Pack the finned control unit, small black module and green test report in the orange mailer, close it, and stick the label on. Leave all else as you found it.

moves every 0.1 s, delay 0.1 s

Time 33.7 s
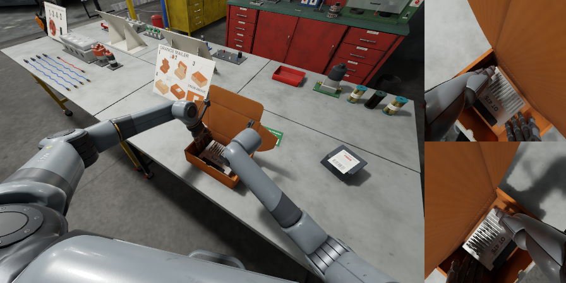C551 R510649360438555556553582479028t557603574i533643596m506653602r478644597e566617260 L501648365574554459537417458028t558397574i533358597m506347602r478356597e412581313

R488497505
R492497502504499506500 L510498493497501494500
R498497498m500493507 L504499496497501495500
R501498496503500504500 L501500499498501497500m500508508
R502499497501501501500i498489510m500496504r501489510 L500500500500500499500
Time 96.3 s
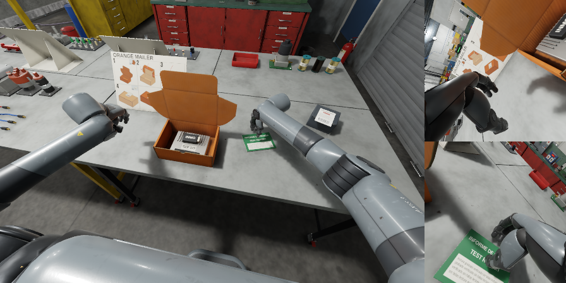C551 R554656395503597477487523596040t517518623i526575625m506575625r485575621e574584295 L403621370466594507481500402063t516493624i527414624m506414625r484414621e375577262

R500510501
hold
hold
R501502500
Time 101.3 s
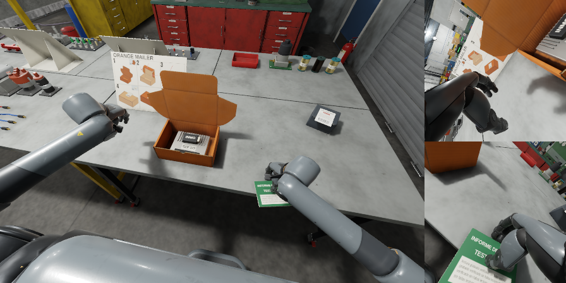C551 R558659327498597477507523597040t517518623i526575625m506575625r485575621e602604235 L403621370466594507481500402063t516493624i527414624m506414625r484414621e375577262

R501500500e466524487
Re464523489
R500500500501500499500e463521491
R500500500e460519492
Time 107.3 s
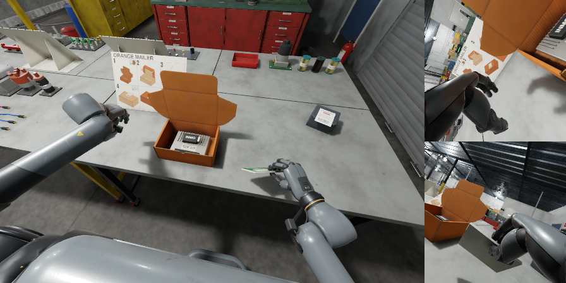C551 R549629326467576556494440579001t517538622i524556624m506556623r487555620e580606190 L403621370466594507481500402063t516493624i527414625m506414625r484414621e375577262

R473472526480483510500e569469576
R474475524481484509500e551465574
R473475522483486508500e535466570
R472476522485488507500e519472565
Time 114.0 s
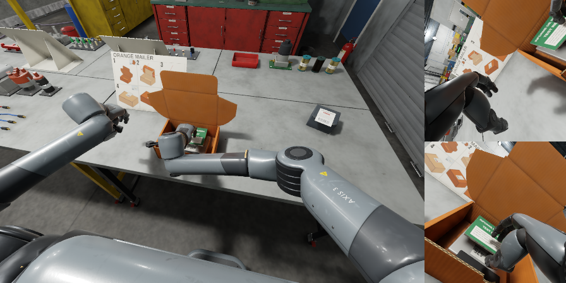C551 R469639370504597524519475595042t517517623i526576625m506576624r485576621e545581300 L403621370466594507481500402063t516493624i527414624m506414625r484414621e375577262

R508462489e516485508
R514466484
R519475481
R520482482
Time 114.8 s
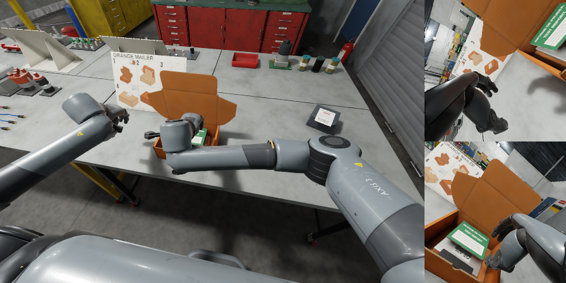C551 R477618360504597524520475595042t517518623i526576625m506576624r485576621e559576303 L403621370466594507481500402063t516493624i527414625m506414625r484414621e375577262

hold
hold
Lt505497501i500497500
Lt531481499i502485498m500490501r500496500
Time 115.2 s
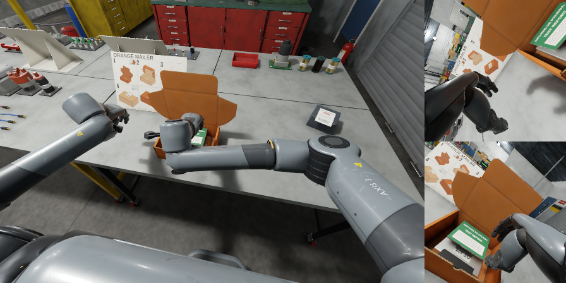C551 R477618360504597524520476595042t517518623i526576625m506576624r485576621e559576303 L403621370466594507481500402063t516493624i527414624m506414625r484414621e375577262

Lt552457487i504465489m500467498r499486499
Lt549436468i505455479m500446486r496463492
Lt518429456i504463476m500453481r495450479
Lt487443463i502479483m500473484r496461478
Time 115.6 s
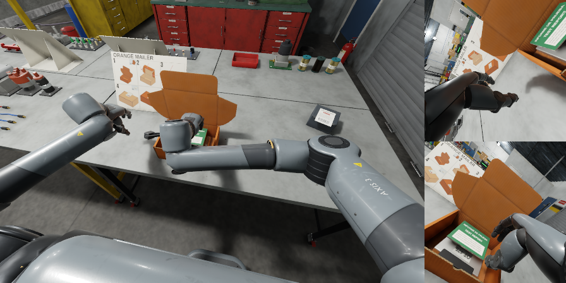C551 R477618360504597524520476595042t517518623i526576625m506576624r485576621e559576303 L403621370466594507481500402058t570453612i531379614m506379623r482396620e375577262

Lt480469480i501491491m500490491r498481485
Lm500493492r499493493
Lt497498499
Rt505502501i500504500 Lt497498499m500496496r500499499
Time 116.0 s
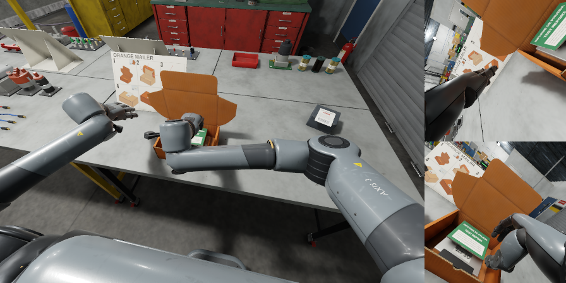C551 R477618360504597524520476595042t517518623i526576625m506576624r485576621e559576303 L403621370466594507481500402028t562399575i533358597m506352606r478357599e375577262

Rt528515499i502522498m500513503r500505501
Rt548536487i504541490m500539501r499516501 Lt500500499
Rt547556470i506554478m500558489r495548491
Rt520564457i504540478m500557476r495553484 Lt499500500
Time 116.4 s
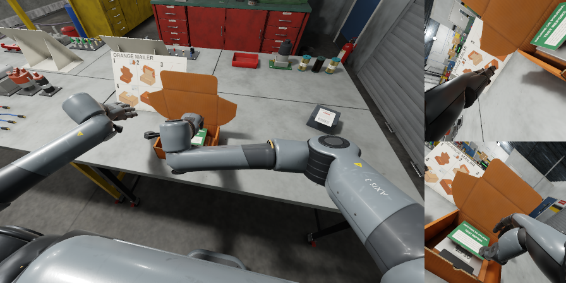C551 R477618360504597524520476595047t546532622i528598623m506593628r484583622e559576303 L403621370466594507481500402029t559397574i533357597m506347601r478356597e375577262

Rt494551463m500535478r496540482
Ri501507493m500516487r498517488
Rt490510493i501506494m500506494r499508492
Rt494504498r499507493
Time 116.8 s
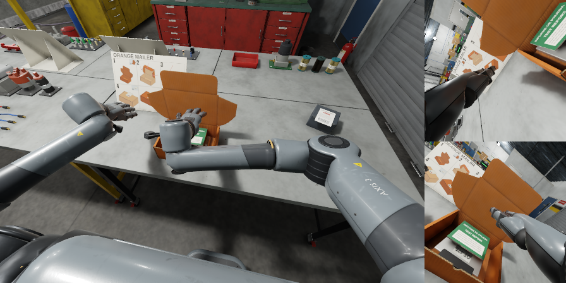C551 R477618360504597524520476595029t565599576i533638601m506650604r479637605e559576303 L403621370466594507481500402029t558397574i533357597m506347601r478356597e375577262

R501493499498502505500t496503499r499506494 L503491503503502497500
R502479498494505515500 L508476510508507492500
R505470496492507524500e521506494 L514462514512511487500
R507468495492508527500 L521454516514514483500
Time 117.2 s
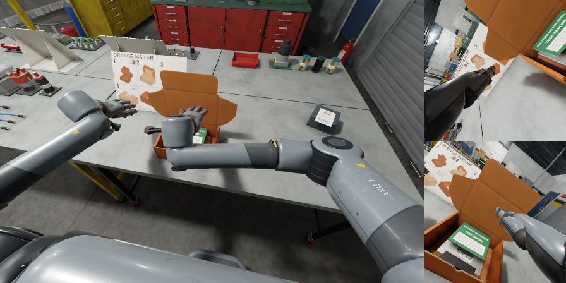C551 R477615360495598520525482595028t559603574i533643597m506653602r478644597e562577302 L405617372472595513477506403029t558397574i533357597m506347601r478356597e375577260

R508472496493508528500 L527453516513517482500
R509476497494508529500 L532456516512520482500
R510480499494508529500 L535461516510521482500
R511484500495507530500e523524477 L537467514506522483500
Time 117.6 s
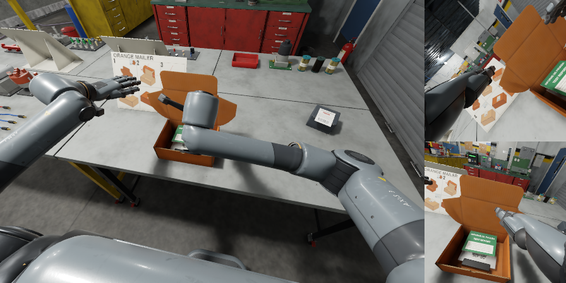C551 R479602358457589513539505592028t559603574i533643597m506653602r478645597e572583297 L417597380503594534459532415029t558397574i533357597m506347601r478356597e375577261

R513488500497506530500e523526472 L541473514503523485500
R514491501497505530500e521528468 L546480514501525487500e513507540
R516496504497503531500e518529464 L551488516498527489500e522513552
R517501506497502531500e515528461 L555498520493528492500e531512562
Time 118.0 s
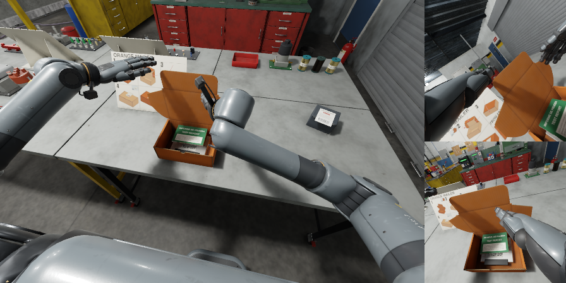C551 R483596358424563514540528587028t559603574i533643597m506653602r478645597e581594285 L435585386535588533442548434029t558397574i533357597m506347601r478356597e377576273

R517505508497501531500e511526461 L552507522491525495500
R517510510497501531500e507522463 L545515521490520498500
R515510508498501523500 L530515514491512501500
R508505503499500512500 L514507505496505501500
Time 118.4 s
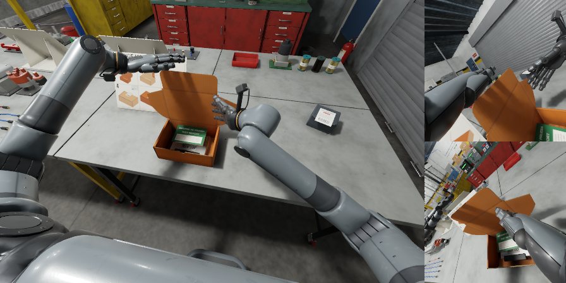C551 R488596360405528514526545585028t559603574i533643597m506653602r478645597e586605269 L455586393549586511427548451029t558397574i533357597m506347601r478356597e392579298

R501500499500500503500
hold
hold
hold
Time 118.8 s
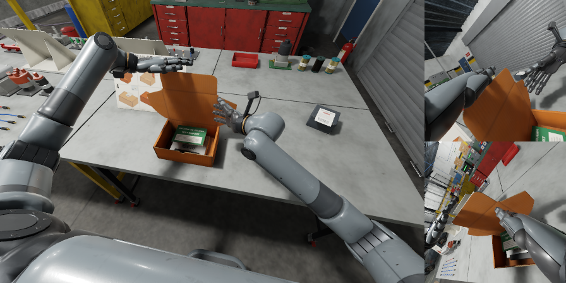C551 R491597362402513514519550585028t558603574i533643597m506653602r478645597e586607265 L461589395549587502423544454029t558397574i533357597m506347601r478356597e395579302

hold
R500500500 L502500501
R499500500 L501500501
hold
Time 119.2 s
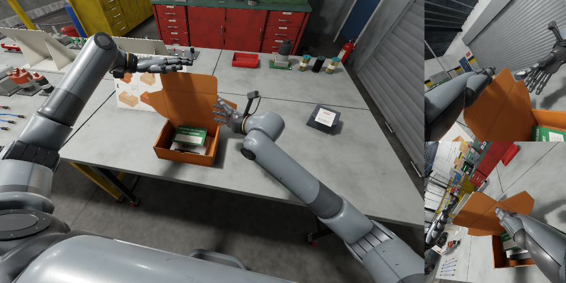C551 R491598362402513514519550585028t558603574i533643597m506653602r478645597e586607265 L461589395549587502423544454029t558397574i533357597m506347601r478356597e395579302

hold
L500500500
R500500501 L500501499
R500499508 L498505495
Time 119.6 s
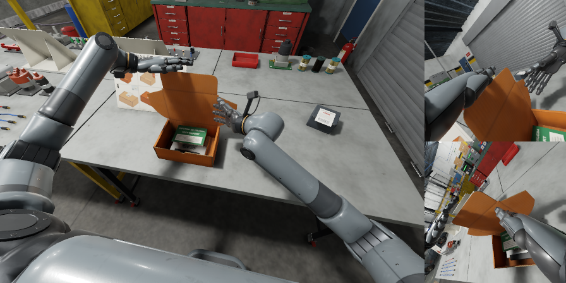C551 R491598362402513514519550585028t558603574i533643597m506653602r478645597e586607266 L461589395549587502423544454029t558397574i533357597m506347601r478356597e396579302

R499499515 L496509491
R499500515 L496512490
R501500512 L497512490
R502500507 L498509486
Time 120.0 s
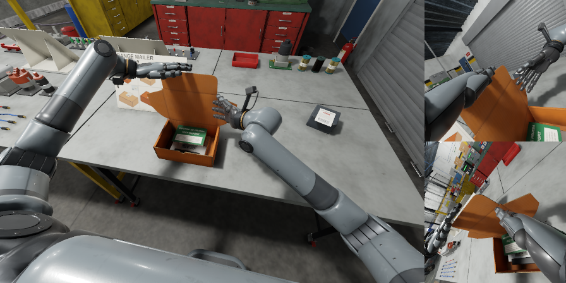C551 R491598367402513514518550585028t558603574i533643597m506653602r478645597e585605269 L460593392549587502423544454029t558397574i533357597m506347601r478356597e394580299

L498506484501500500500
L498507485507500499500
Ri500499500 L498510487515500497500r500500499
L498514490519501496500
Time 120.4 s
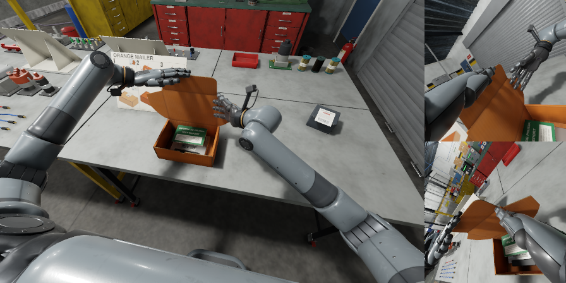C551 R491598369402513514519550584028t558603574i533642598m506653602r478645597e585605270 L459596387550587506423547456029t558397574i533357596m506347601r478355596e390583293

R502500500i500501498 L498515491519501496500r500501501
R515501494502500501500 L498515491515500497500m500502502
R530503487503500501500 L498515489511500499500
R541504482503500501500 L498516489508500499500m500503504
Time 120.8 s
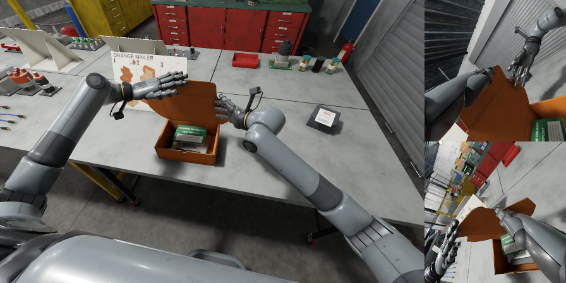C551 R493598367402512514519550585026t558603574i533639600m506653602r478645597e587605268 L458600383555579528427561471030t558397574i533357596m506345599r478354595e390593281

R544504482504500502500e536490467 L498519490507500499500
R544504491504500502500i500502498e535483473 L496524490507500501500e501510481
R540505504503499502500i500502499e529479485 L494529490505499504500m500505506
R527503525i500501500 L493533492500499508500
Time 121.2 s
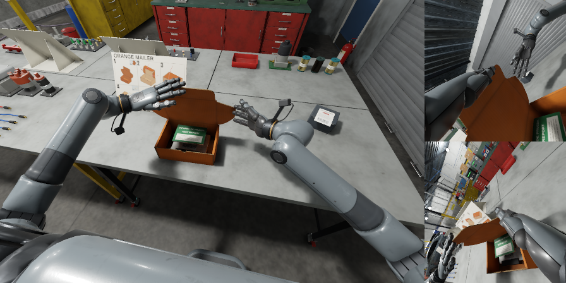C551 R513599361402509515518545588028t558603574i533642596m506653602r478645597e600601257 L456605378555572542427566481031t558397574i533357596m506343597r478353593e390598274

R515501545 L494534495496498509500m500506508r500503504
R506500553 L496533500496499506500m500507508r500503504
R500500548 L498533505501499502500m500506507r500501501
R486500532 L501533515516500498500
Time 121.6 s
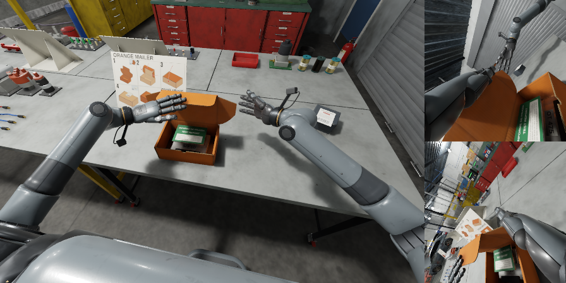C551 R520599377401507514516544588028t558603574i533643597m506653602r478645597e603594264 L455618375548577542422559480029t558397574i533357596m506346601r478357598e389599267

R473500514 L503532524530500495500m500506506r500499499
R473502498 L503523520524499496500
R481503486 L502511509510499498500m500506506
R488503475
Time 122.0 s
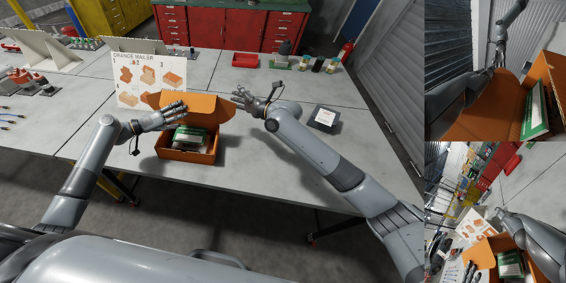C551 R511599382401508514516544588028t558603574i533643597m506653602r478645597e595595273 L456627383552557563426567500028t558397574i533357596m506347602r478356597e403611267

R491503467r500501499 L500501500
R491503468500502500500r500501499 L499501500499499501500m500505505
R490503474500504500500 Lm500505505
R485502481500509501500r500499501
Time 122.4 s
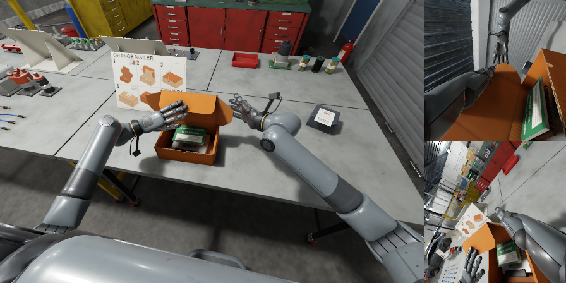C551 R507600370402509517519544588028t558603574i533643597m506653602r478647594e594602264 L456627383552557564426567500028t558397574i533357596m506348603r478356597e403611268

R481501486499515501500 L500502502m500504504
R481499492499517501500r500498501e452533479 Lm500503504
R483499498500516501500r500498502
R484500502500514501500r500496504
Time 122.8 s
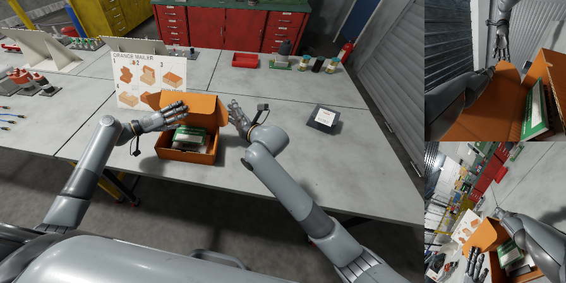C551 R500601365407509537537544582028t558603574i533643597m506653602r478647594e580615254 L456627383552557564426567500028t558397574i533357596m506348602r478356597e404611268

R485500503499514501500r500497503e459513493
R484500504499514501500r500497503e466507499 Lm500503504
R483500507500514501500r500497503e471504503 Lm500503503
R483500508500514501500r501494506e473501507
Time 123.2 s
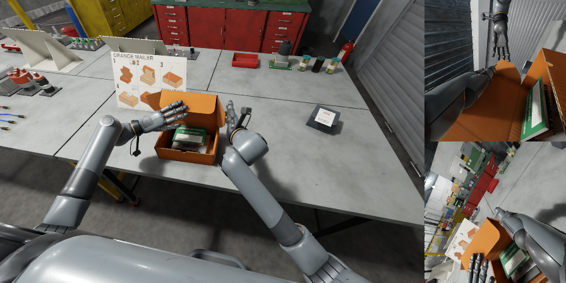C551 R495600367417509555553544572028t558603574i533643597m506653602r478645595e563621251 L456627383552557564426567500028t558397574i533357596m506347602r478356597e403611268

R484500508500513501500e472500506
R488500506500509501500r501496505 L500501501
hold
Rr500498503 Lm500500499
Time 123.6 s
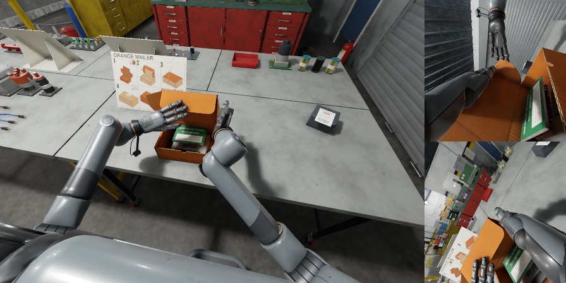C551 R490600370427509568564544563028t558603574i533643597m506653602r478643598e553621253 L456627383552557564426567500027t558397574i533357596m506351606r478356597e404611268

Rr500497504 Lm500499498
R499500501 L499501499m500499498
R505499500r500498502 L493496488m500499497
R513497498r500500501 L486490475m500499496e486495474
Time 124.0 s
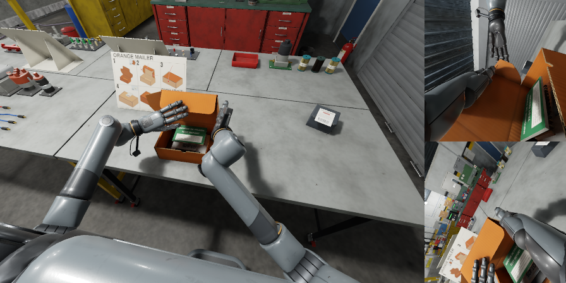C551 R490600370427508568564544563028t558603574i533643597m506653602r478642599e552621253 L456627383552557564426567500027t558397574i533357596m506351606r478356597e403611267

R517496496 L479491471501494503500m500498495e484494462
R518495495r500501500 L476496475503487506500m500498496e487494456
R515493497501498497500r500501499 L474501484504481509500r500500499e490492457
R511491499502496494500r500500499e524495508 L472505493504477512500e491490463
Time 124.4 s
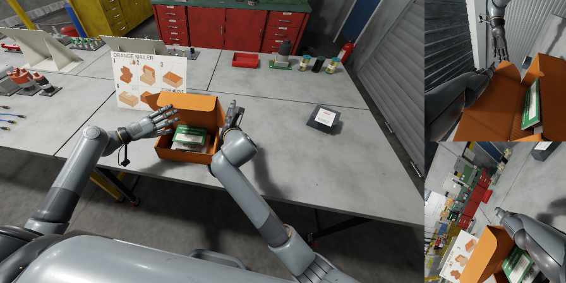C551 R498598369427508567563544564028t558603574i533643597m506653602r478643599e557622251 L446624372539558571423563491028t558397574i533357596m506348601r478355596e398609253

R509490501503496492500e526493511 L470504499504477513500m500500501r500501501e490487471
R509490501503496491500r500501498e522493510 L471501501504479512500r500501501e494490477
R505488501503495490500r500501499e519492511 L473496500504482511500e507502482
R501487500504494488500r500501499 L476493500503485511500
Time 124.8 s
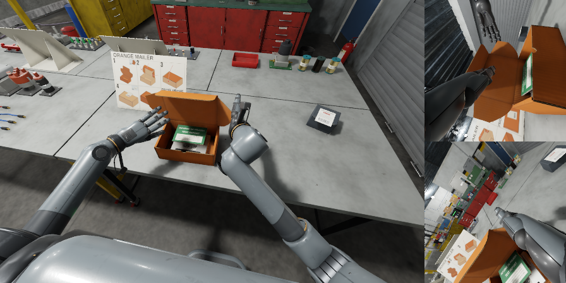C551 R501594368424515563564534569028t558603574i533643597m506653602r478644597e566619254 L432626371504558581419550469029t558397574i533357597m506347601r478356597e394605239

R499487501504494487500 L476493500502486511500
R499487502504493487500 L474492501502486511500
R499488502504493487500 L465487502501483516500
R498489501504494487500 L456479503501480521500
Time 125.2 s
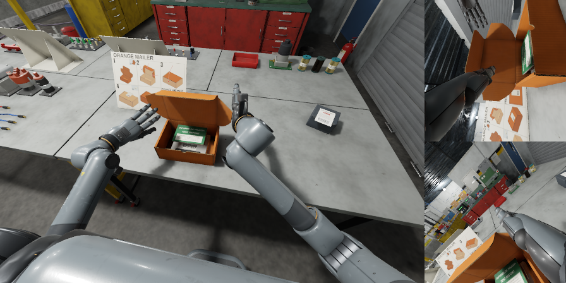C551 R501589369422526557562517577028t558603574i533643597m506653602r478644597e573615261 L420622372478553582419537454029t558397574i533357597m506347601r478356597e405612235

R498488500505493487500 L452472504501479524500e539521517
R498488500505493488500 L453467504501480526500e530516524
R498490500504493488500 L456463505500482528500e517510527
R498492500504493487500 L460460505500485529500e506505527
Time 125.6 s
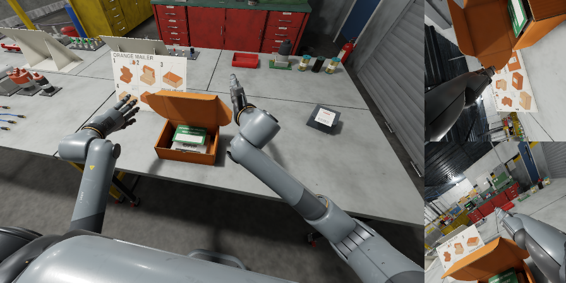C551 R500584369423537551555501583028t558603574i533643597m506653602r478644597e579609267 L399608374439536571427510432028t558397574i533357597m506347601r478356597e420620241

R497491499504493487500 L465458506500487530500
R497491499504494487500 L470457507500489531500
R498491499505493487500e514482512 L476457508500492531500
R498493499505493488500e514481511 L482458508500494531500
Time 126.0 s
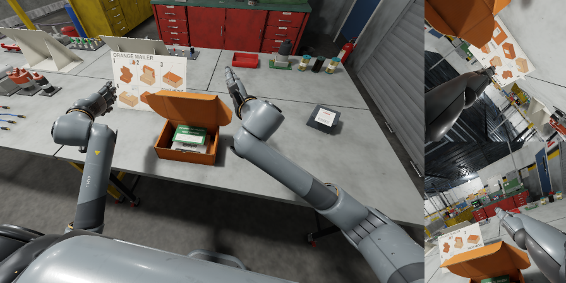C551 R499581368426549546545486588028t558603574i533643597m506653602r478644597e585603272 L384589376419503558442481421028t558397574i533357597m506347601r478356597e419620252

R497494498504493488500 L488461509501496531500
R497493498504493488500 L493463510501498532500
R497494498504493488500 L498467511501500532500
R497496498505493488500 L501471511502501531500
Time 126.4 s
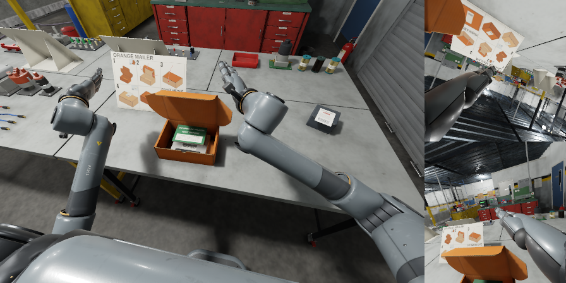C551 R498578368432560542532473591028t558603574i533643597m506653602r478644597e590595277 L379571380424465554461459418028t558397574i533357597m506347601r478356597e411617258

R496496498505493488500 L505475512503503531500
R497497498505492488500 L509479513503504531500e496497505
R496498498505492488500 L512483514503506532500e503501507
R497499498505493488500 L513487514503507532500e510504510
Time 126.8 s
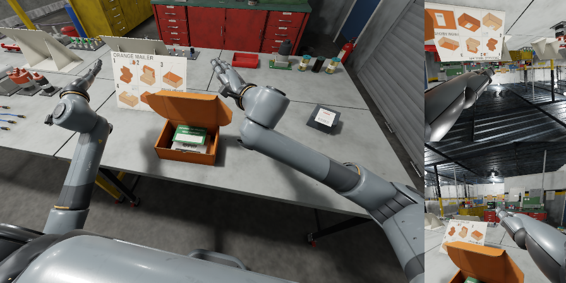C551 R497577367439569540516461591028t558603574i533643597m506653602r478644597e594589280 L383560386450433555479448417028t558397574i533357597m506347601r478356597e407615261

R496500497505492488500 L515492515503508531500
R496501498506492489500 L517497515503509530500
R495502498506492489500 L520502515504510530500
R495503498506492489500 L521505515504511530500e514501521
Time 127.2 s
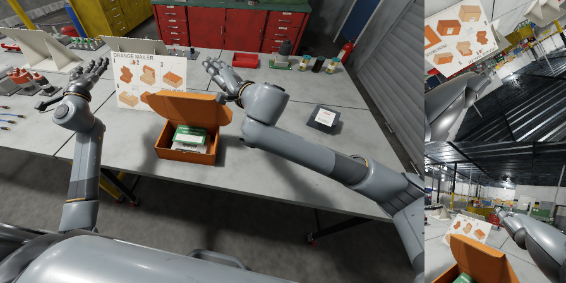C551 R496578366447575539498453588028t558603574i533643597m506653602r478644597e597582282 L392556392493416554493447416028t558397574i533357597m506347601r478356597e414617267

R495505498506492490500 L522507515504512529500
R494506498506492490500 L521509515504513529500
R493507499507492490500 L521514514504514529500
R493509499508492490500e501493503 L522516513504514529500
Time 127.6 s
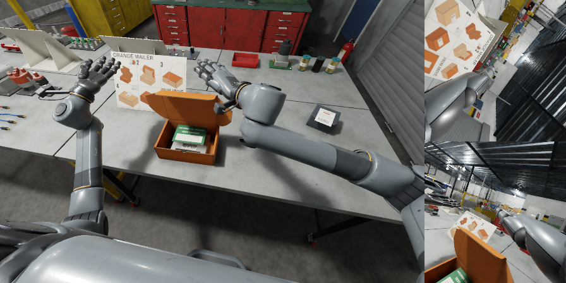C551 R494580366455580540479447582028t558603574i533643597m506653602r478644597e598578284 L403560398538419545499451413028t558397574i533357597m506347601r478356597e417616276

R493511499508492491500e500494503 L523519512504515529500
R493511500508492491500 L523521511504516528500
R491515500508492491500 L523524510503516527500
R489518501509492492500 L524526509503516527500
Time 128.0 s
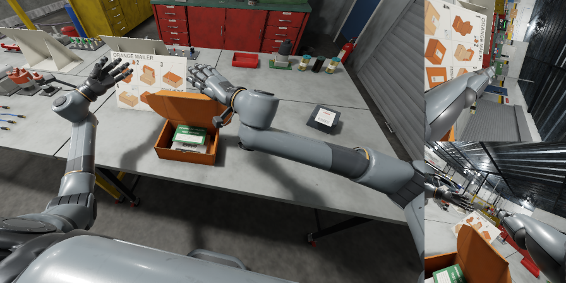C551 R491584366461581544464442573028t558603574i533643597m506653602r478644597e598575285 L412568402572437529498457410028t558397574i533357597m506347601r478356597e410608285

R489520502510492493500 L524529506503517527500
R489520502510492493500 L524531504502518527500
R489520502508494493500 L524532502501518527500
R490519503508495494500 L524532500500518527500
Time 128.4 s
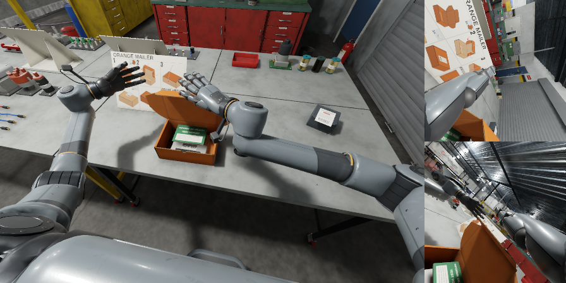C551 R486593367465578552447438558028t558603574i533643597m506653602r478644597e595579286 L425584403597474501490459409028t558397574i533357597m506347601r478356597e405597295

R490519503508495495500 L523532497499517525500
R490519503507496496500 L522531496499516523500
R494511502504497498500 L514520497500510515500
R498504501502499499500
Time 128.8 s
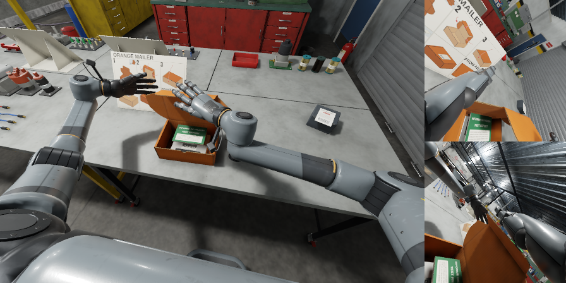C551 R481601368467575558439437547028t558603574i533643597m506653602r478644597e590585286 L434598401597508477483454413028t558397574i533357597m506347601r478356597e404587305

L500500499500501501500
R500499499500500500500
hold
hold
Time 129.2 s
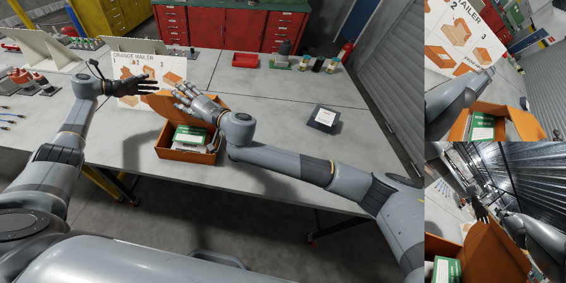C551 R481601368467575558438437546028t558603574i533643597m506653602r478644597e590586286 L434599401596510475482454413028t558397574i533357597m506347601r478356597e405586306

hold
hold
R500499500 L500499499
hold
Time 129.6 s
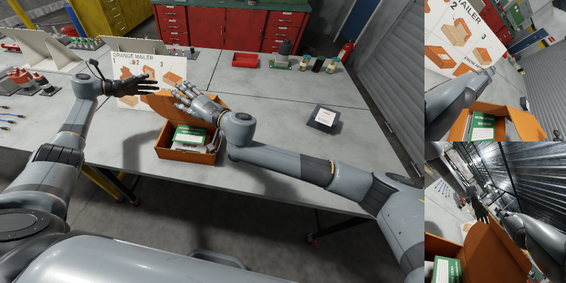C551 R481602368467575558438437546028t558603574i533643597m506653602r478644597e590586285 L434599401596510475482454413028t558397574i533357597m506347601r478356597e405586306

hold
hold
R505505510499498501500 L501500499500499500500
R509511519497497502500 L501499498
R507516516 L501499498500499500500
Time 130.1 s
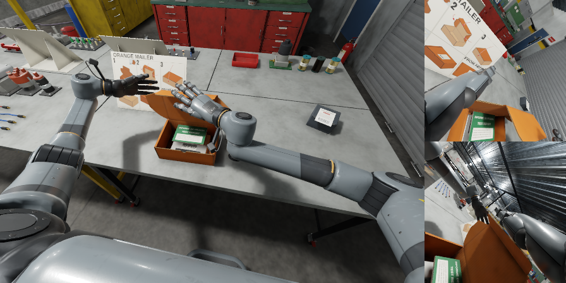C551 R482602370466575557438437546028t558603574i533643597m506653602r478644597e590586286 L434599401596510476483454413028t558397574i533357597m506347601r478356597e404586305

R502519506499499500500 L501499499500499500500
R501521496497501497500e500498501 L501499498500499500500
R502521490494502494500e504489505 L500498497500499500500
R502525493i500497503e500499500 L500499497500498500500
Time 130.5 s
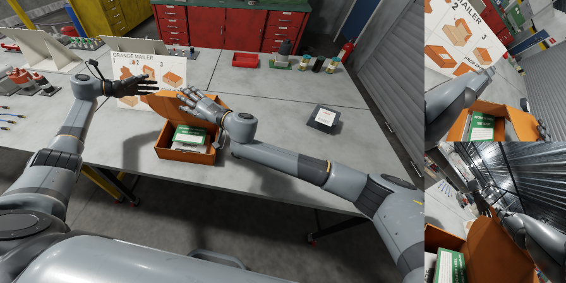C551 R484610373466577554437439548028t558603574i533643596m506653602r478644597e589587285 L435599400597510477484454413028t558397574i533357597m506347601r478356597e403588303

R501529500500500498500e493517492 L501500497
R501527510511500498500i500498502 L503501492
R503522519523500497500i500500499 L504500487
R505521520526501496500 L503500482
